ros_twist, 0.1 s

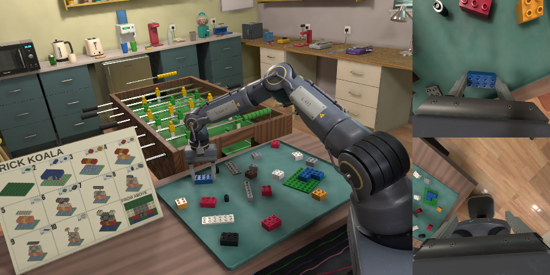R 376 -34 381, 0 0 -100, 0 -100 0, 110. L 326 695 24, -1 0 -100, -25 97 0, 62. Base. Camera -637 341 642, 86 29 -41, 28 -96 -10

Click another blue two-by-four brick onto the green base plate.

right_twist: {linear: {x: 0.000, y: 0.000, z: 0.000}, angular: {x: 0.00, y: 0.00, z: 0.00}}
right_gripper: {position: 0.110}
left_twist: {linear: {x: -0.002, y: -0.057, z: 0.110}, angular: {x: -0.02, y: 0.00, z: -0.09}}
left_gripper: {position: 0.053}
cmd_vel: {linear: {x: 0.000, y: 0.000}, angular: {z: 0.00}}
